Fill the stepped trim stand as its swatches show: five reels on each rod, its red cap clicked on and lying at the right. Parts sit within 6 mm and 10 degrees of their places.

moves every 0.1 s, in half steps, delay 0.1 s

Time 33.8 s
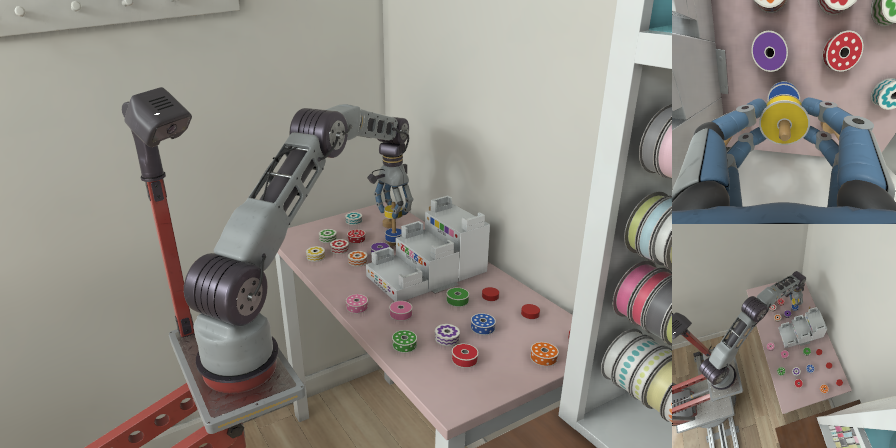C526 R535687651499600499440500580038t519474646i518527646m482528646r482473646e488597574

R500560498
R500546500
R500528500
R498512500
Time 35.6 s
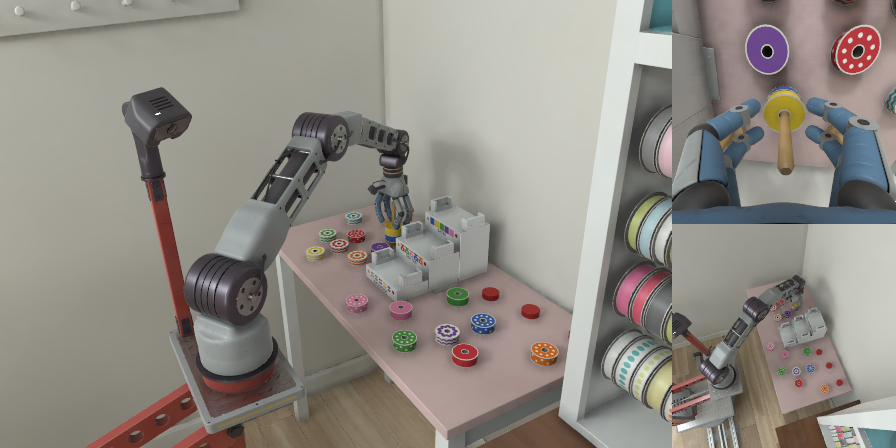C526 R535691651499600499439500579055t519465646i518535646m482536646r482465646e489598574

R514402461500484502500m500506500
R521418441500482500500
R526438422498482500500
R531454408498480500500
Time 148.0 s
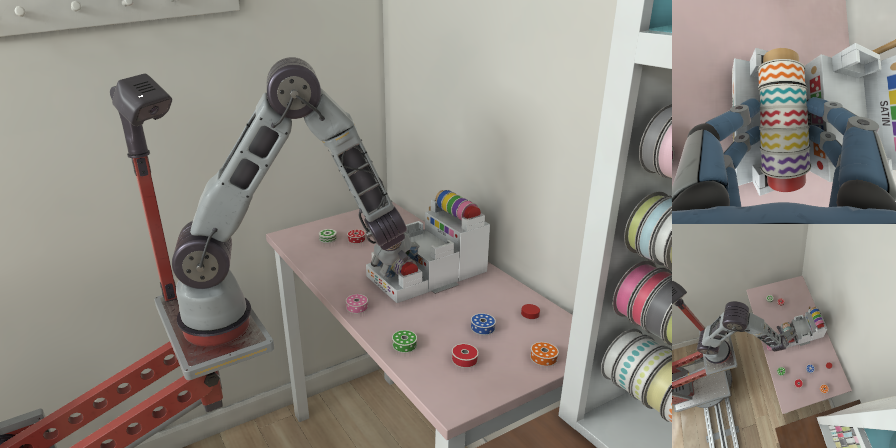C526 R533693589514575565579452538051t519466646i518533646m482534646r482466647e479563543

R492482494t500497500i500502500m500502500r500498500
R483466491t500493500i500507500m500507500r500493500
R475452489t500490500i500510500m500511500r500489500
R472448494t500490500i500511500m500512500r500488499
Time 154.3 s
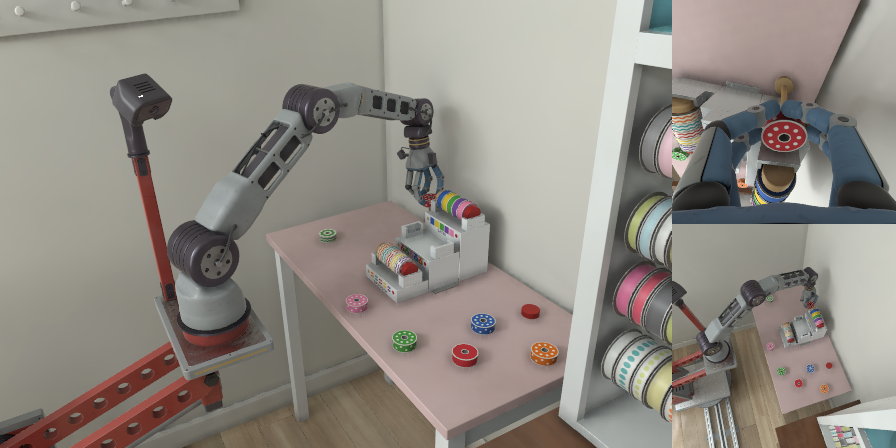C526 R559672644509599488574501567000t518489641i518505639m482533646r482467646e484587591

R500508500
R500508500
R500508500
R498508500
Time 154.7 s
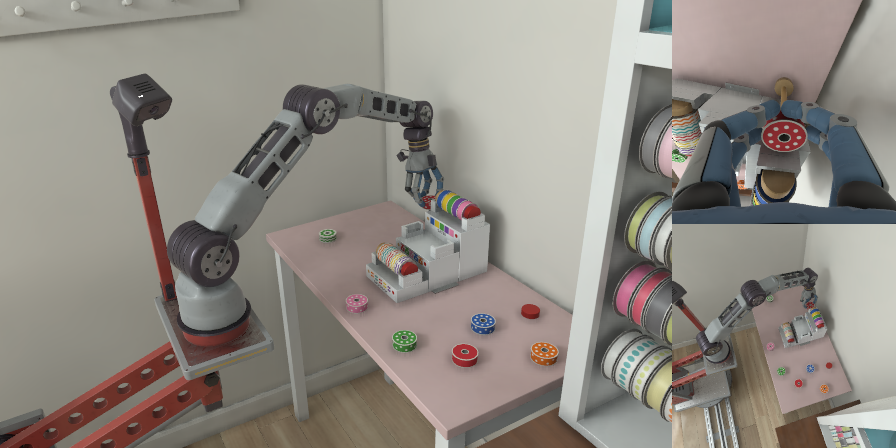C526 R559674644509599488574501567000t518489641i518505639m482533646r482467646e484587591

R500508500
hold
hold
hold
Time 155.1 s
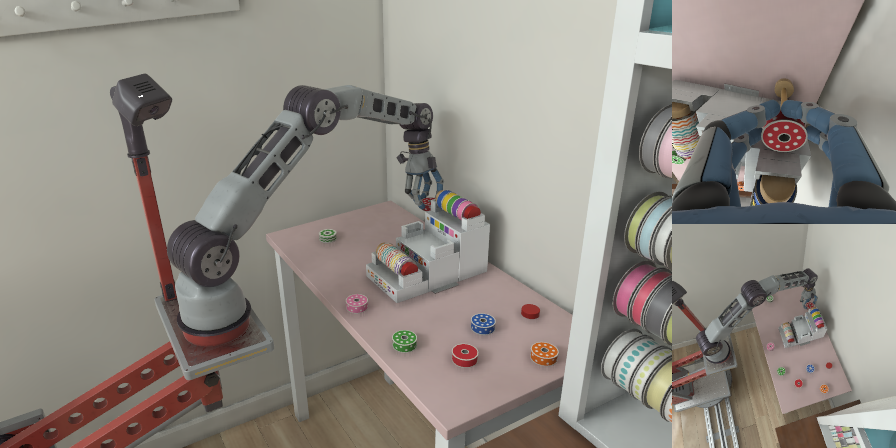C526 R559675644509599488574501567000t518489641i518505639m482533646r482467646e484588591

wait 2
R500510500
R498522500
R500544500
R500558500
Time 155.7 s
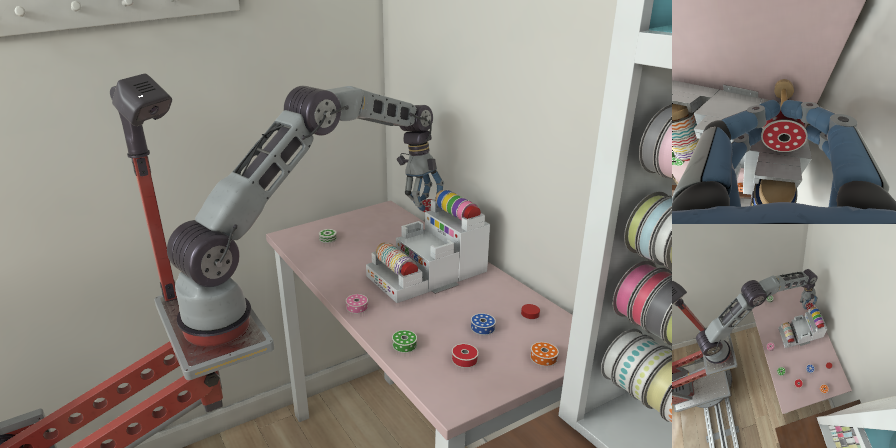C526 R558678644509599488574501567000t518489641i518505639m482533646r482467646e485589592

R500574500
R498578500
R500578500
R500572500
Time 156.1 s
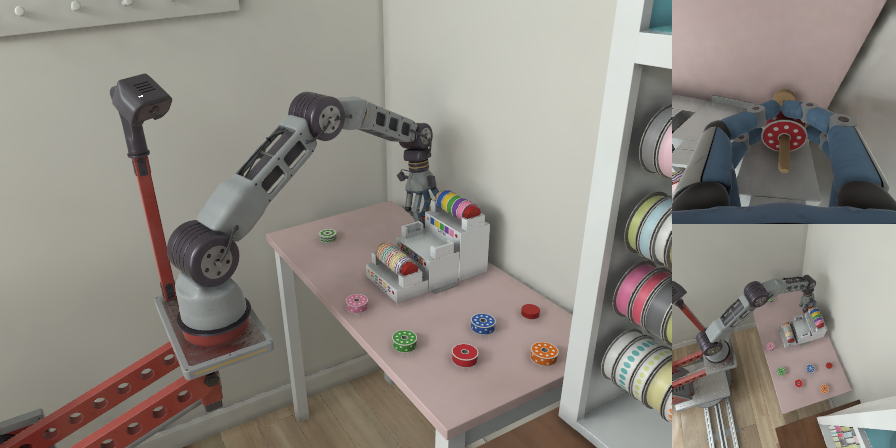C526 R558692644509599488575501567000t518489641i518505639m482533646r482467646e487593594

R500556500
R500536500
R500516500
hold
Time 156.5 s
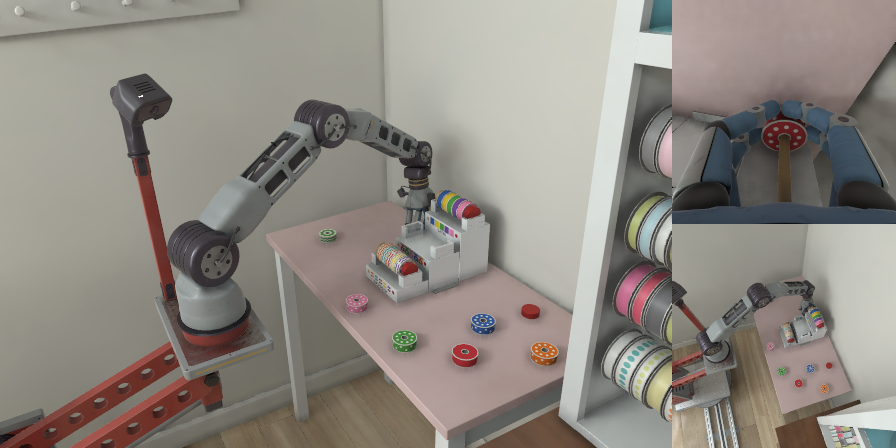C526 R558704644509599488574501567000t518489641i518505639m482533646r482467646e489598596

hold
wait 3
R500502500
R500504500t500495502i500505503m500478495r500522495
Rt500481505i500521507m500494499r500506499
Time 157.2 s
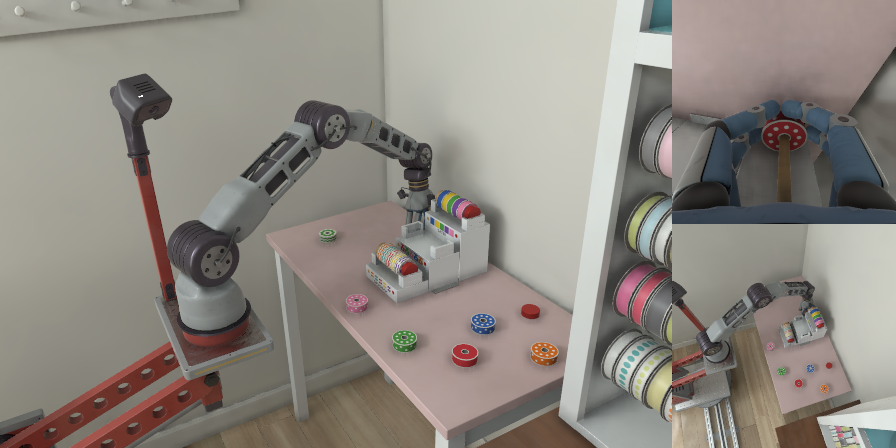C526 R558705644509599488575501567001t518489641i518505639m482533646r482467646e490598596

Rt500469505i500536507m500509501r500491501
Rt500471503i500535504m500513500r500487500
Ri500524501m500514500r500486500
Rm500508500r500492500
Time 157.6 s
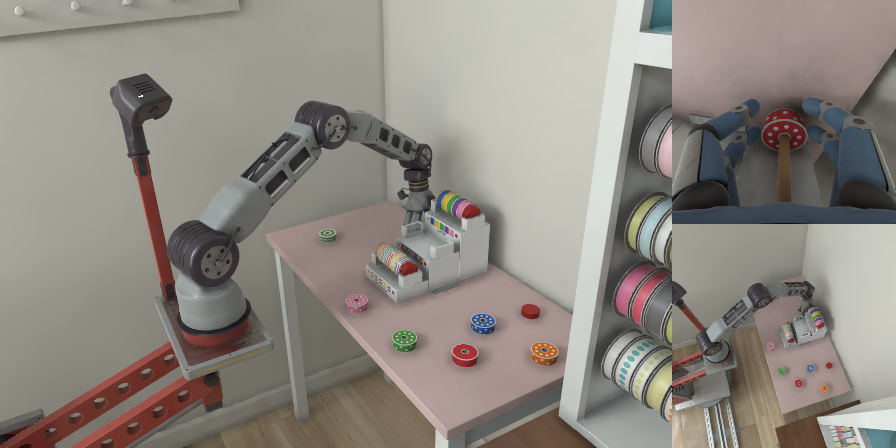C526 R558705644509599488575501567057t518461647i518535647m482539647r482461647e490598596

R500496500m500503500r500497500
R500480500r500501500
R500458500m500499500r500501500
R498426498502502500500
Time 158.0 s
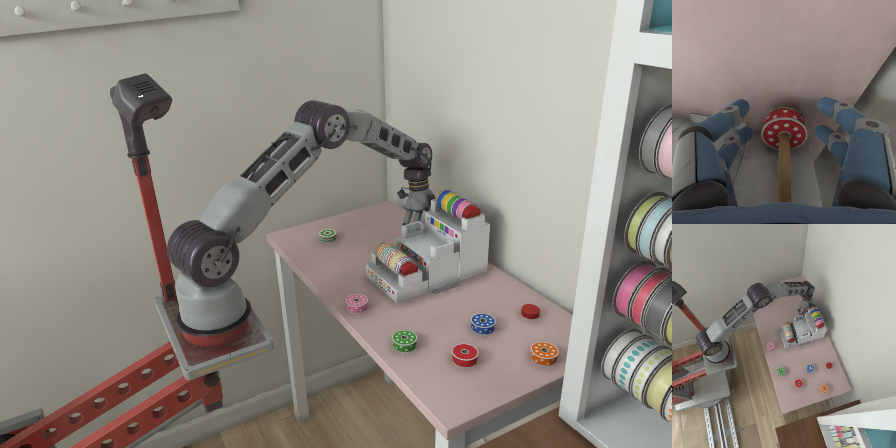C526 R558702644509599488574501567076t518454647i518546647m482547647r482453647e489596595

R498402496
R493390490500502500500
R487394483498504500500
R474398469500504500500
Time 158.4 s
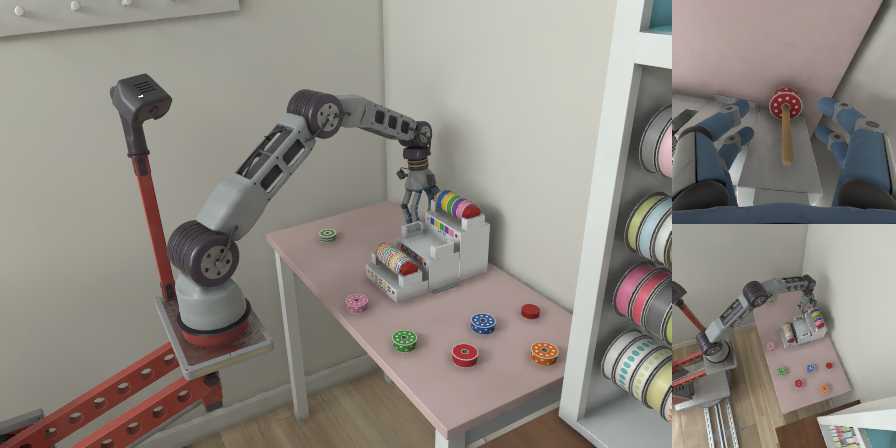C526 R557682643509599488575501566076t518454647i518546646m482546647r482454647e483586590

R464410456500504500500
R454426436500506500500
R452446422498506500500
R453464408498506500500
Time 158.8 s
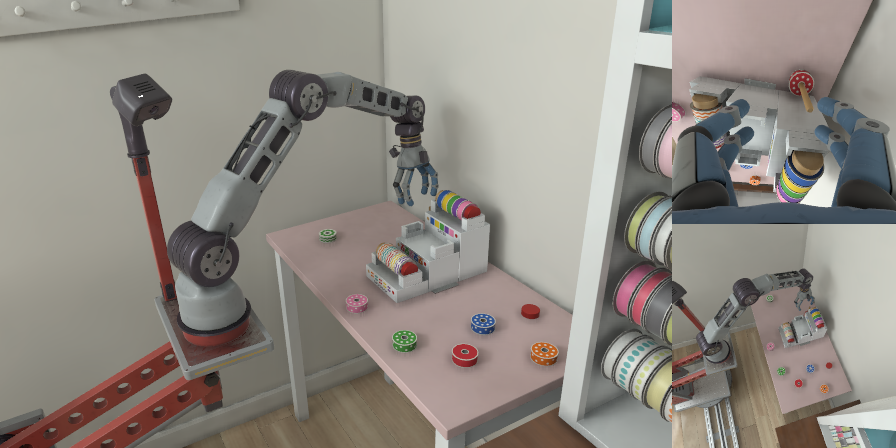C526 R551666634509599488577500563076t518454647i518546646m482546647r482454647e476574583

R457480402500506502500
R464492396500506502500
R470502393500506500500
R474510393498506500500
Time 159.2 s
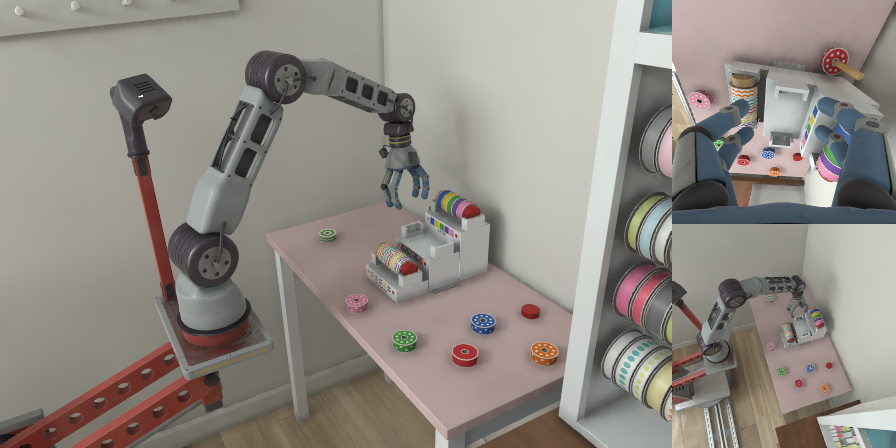C526 R541661611509599488580500559076t518454647i518546646m482546647r482454647e464559566

R476512391498506500500
R478518393500506502500
R480520393500506500500
R484526395498508500500
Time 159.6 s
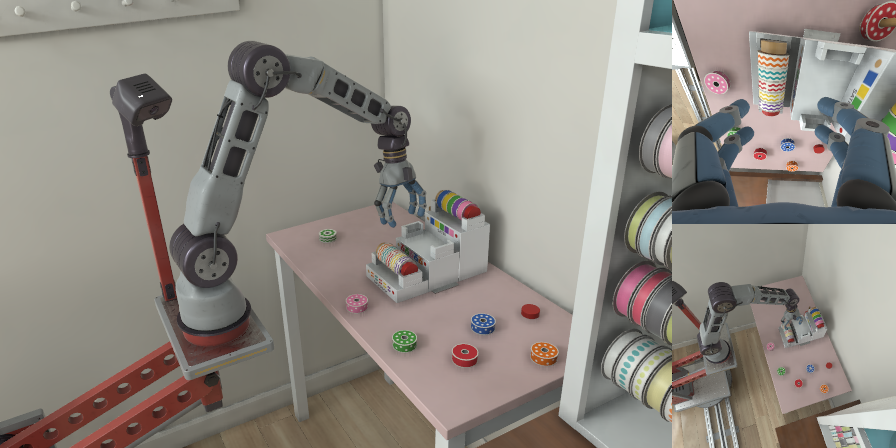C526 R536664588508599488583500556076t518454647i518546646m482546647r482454647e458554555

R484528395498508500500
R486532395500506500500
R486532395500506500500
R488536396498506500500
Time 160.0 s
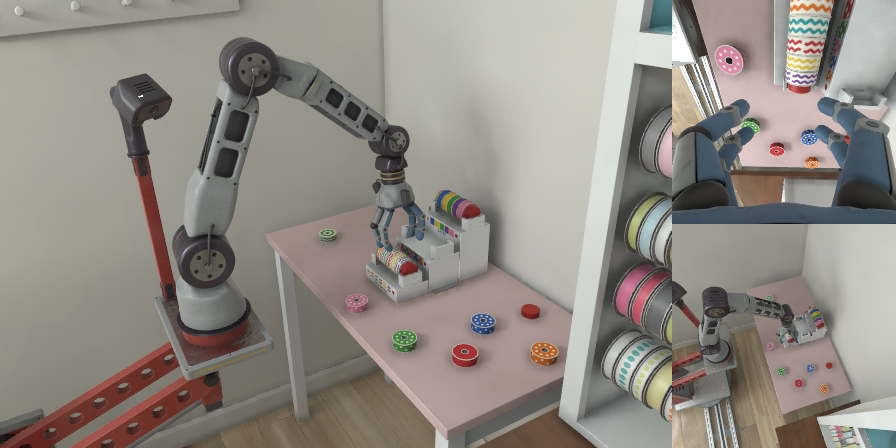C526 R533669569508599487585500552076t518454647i518546646m482546647r482454647e456552549

R488540396498506500500
R489544398
R489548402500504500500
R491562412500506500500
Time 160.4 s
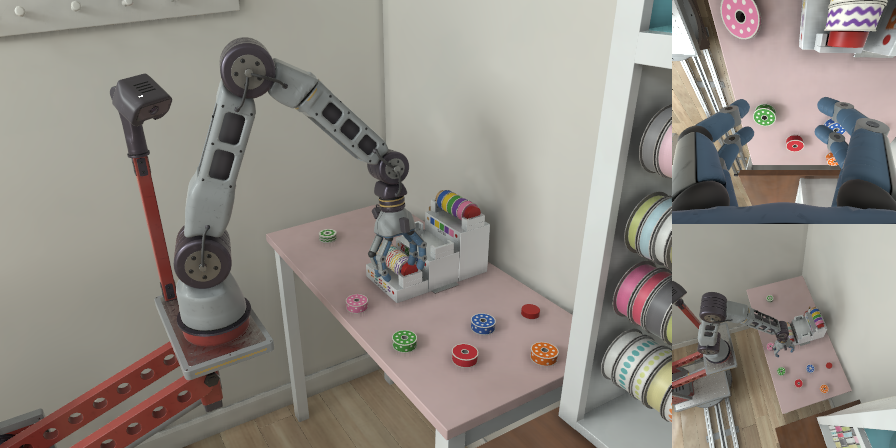C526 R530679545507599487587500549076t518454647i518546646m482546647r482454647e458552541

R494574422498506500500
R495582442498504500500
R496582464
R499566482500502500500
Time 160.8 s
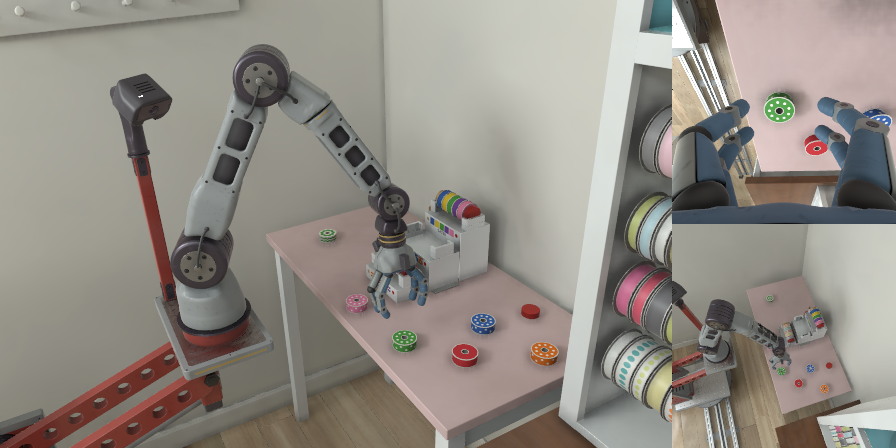C526 R529692531506599487589500546076t518454647i518546646m482546647r482454647e466555537

R500544494
R500520498
hold
hold
